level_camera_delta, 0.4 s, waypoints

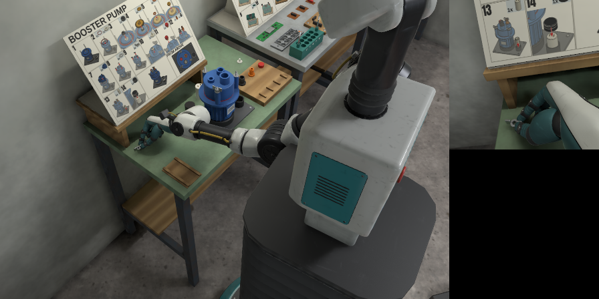R -272 1090 920, -60 71 -37, -52 0 85, 0, tips 15 38 125, 17 51 125, 7 44 68, -10 40 61, -21 40 55. Base. Camera 1898, 0 77 63, 100 0 0

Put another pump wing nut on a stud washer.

R544428508500500500500t500507498i502492497m500500497r500501498l500501498 B500500500
